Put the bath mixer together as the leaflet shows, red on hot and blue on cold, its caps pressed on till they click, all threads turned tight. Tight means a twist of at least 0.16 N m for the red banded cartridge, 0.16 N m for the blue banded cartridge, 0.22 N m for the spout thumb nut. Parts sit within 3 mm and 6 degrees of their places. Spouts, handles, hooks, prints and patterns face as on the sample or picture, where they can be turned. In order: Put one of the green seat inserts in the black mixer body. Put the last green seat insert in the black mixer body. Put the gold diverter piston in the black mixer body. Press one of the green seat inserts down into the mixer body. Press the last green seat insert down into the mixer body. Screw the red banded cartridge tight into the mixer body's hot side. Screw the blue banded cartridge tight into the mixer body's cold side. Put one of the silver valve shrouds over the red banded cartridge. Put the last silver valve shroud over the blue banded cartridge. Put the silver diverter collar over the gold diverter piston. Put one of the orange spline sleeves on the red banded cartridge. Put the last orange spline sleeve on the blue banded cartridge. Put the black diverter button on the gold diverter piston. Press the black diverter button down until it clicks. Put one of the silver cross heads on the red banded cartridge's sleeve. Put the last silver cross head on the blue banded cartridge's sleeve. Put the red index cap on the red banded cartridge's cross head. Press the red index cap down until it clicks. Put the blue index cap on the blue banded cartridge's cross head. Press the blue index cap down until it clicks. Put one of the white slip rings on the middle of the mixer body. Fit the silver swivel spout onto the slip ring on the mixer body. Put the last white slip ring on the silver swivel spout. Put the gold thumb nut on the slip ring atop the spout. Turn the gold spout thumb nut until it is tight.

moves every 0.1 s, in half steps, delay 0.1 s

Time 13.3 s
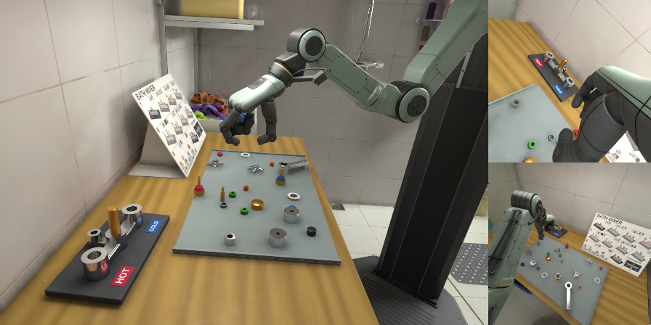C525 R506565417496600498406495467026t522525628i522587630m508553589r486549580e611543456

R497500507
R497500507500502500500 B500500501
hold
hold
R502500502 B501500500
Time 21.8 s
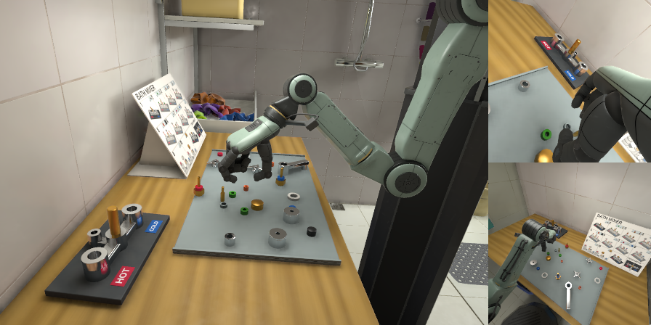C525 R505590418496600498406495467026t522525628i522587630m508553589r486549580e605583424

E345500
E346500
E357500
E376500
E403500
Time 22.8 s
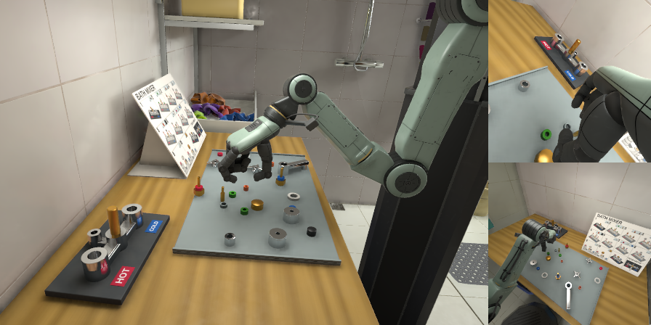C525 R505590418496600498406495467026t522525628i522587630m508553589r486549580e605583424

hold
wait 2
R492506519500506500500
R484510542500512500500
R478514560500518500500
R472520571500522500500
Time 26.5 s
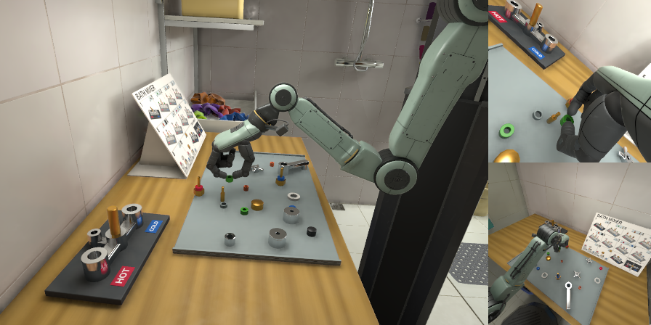C525 R494597435496600500400496493005t522537629i525569631m508553583r486549574e600582426

R441476423500494500500t501510496i502490495m500500498r500501498
R438486419500494500500
R438488419498492500500t501511495i502489495m500501497r500501497
R438488419498492500500
R438488419500492502500t502513494i502489494m500501497r500501498
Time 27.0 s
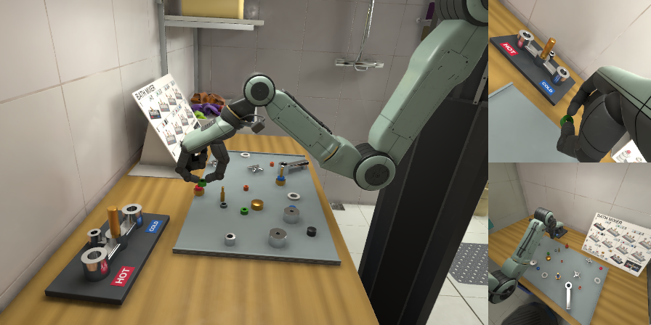C525 R477589412497600500401497485006t522537630i525569632m508553579r486551570e583578423

R440488419500492502500
R440488419498492502500
R438488419498492502500
R438488419498494502500
R438488419498494502500
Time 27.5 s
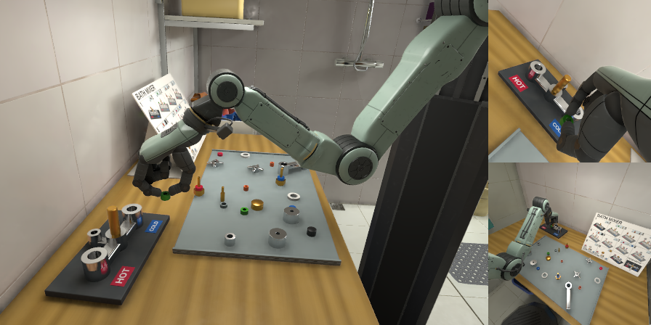C525 R460586390496600500403496478006t522537629i525569632m508554576r486551569e567570415

R438490419500492502500i501488493m500500499r500500499
R438490421500492502500
R438492421498492502500
R441508423498492502500
R447528431498494502500
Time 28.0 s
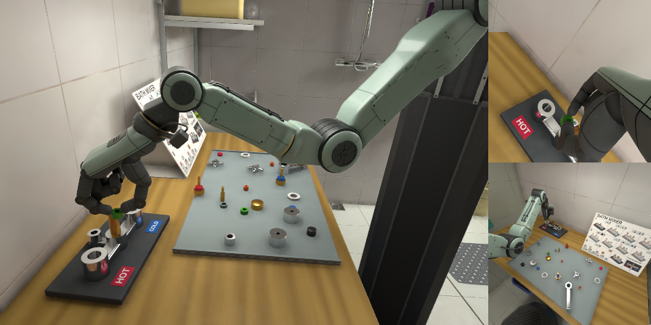C525 R443584367497600499404497471006t523537630i524569632m508554576r486551568e551558405

R466548457498494502500
R484556481498494502500
R496548496
R498532502
R500516502
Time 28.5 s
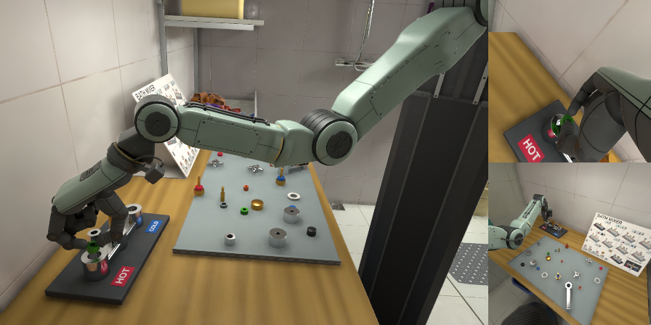C525 R436596359497600499406496467006t523537630i524569632m508554575r486551568e546552400

R500506502500500502500
hold
hold
R498502504490498499500
R498504504482498498500
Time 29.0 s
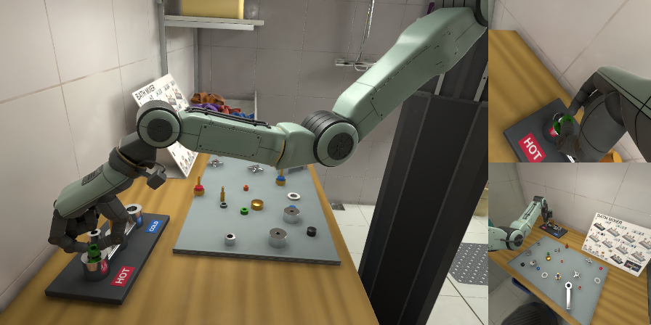C525 R436597359496600499406495467006t523537630i524569632m508554575r486551568e547553401

R500502504486500497500
R500500502
hold
hold
R500504500
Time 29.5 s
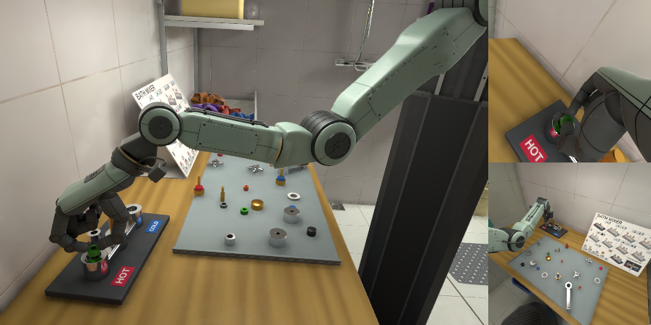C525 R436597359497599490406494467006t523537630i524569632m508554575r486551568e547553403

R500508500
R500510500
R500510498
hold
hold
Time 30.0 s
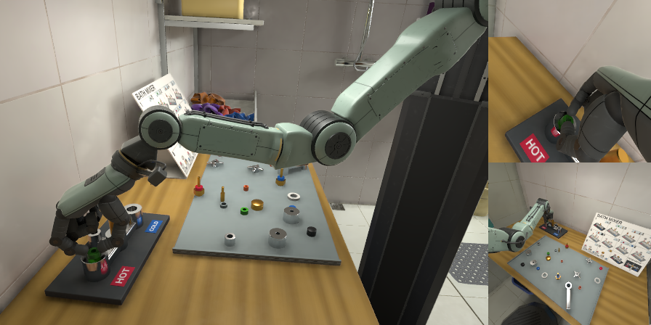C525 R436599359497599490406494467006t523537630i524569632m508554575r486551568e547553403

R502502500t500509496i502491495
R502500500t500503499i501497499
Rt500499500i500501500
hold
Rt500498500
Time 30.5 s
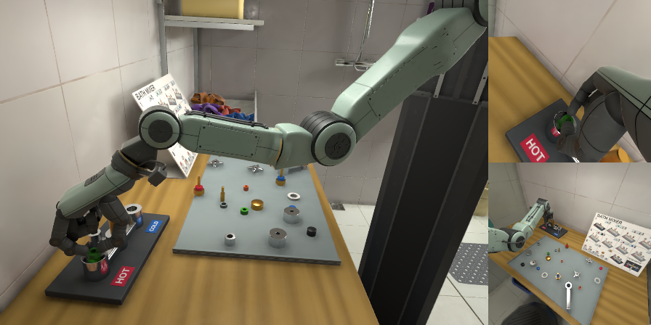C525 R436599359497599490406494467007t523536629i524570632m508554575r486551568e547554403

R500500500t500498500i499502500
Rt500496500i499504500
Rt500494500i499508500m500499504r500499503
Ri499508499m500498508r500498507
Rt500499500m500498509r500497508
R500494500t500501499m500499508r500498508
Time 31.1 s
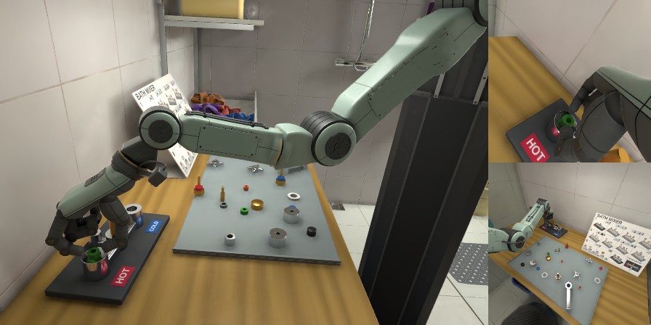C525 R436599359497599490406494467016t523530629i523578631m508552581r486550573e547554403

R502472502t500498499i500504499m500500506
R509450505t499494500i499507499m500501504r500500503
R528450523502508500500i499507500
R548462542502514498500r500500501
R563480554502518498500t500499500m500500501
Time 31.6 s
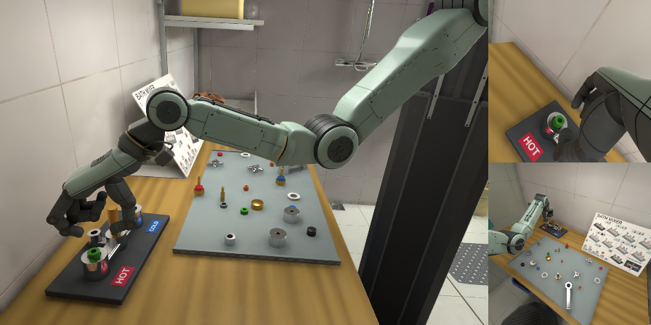C525 R439591361497599490405494469024t522526629i522586630m508552589r486548579e549555404

R574496561504520498500
R581508567504520498500
R581512569504520498500
R581512569504520498500
R581512569504520498500
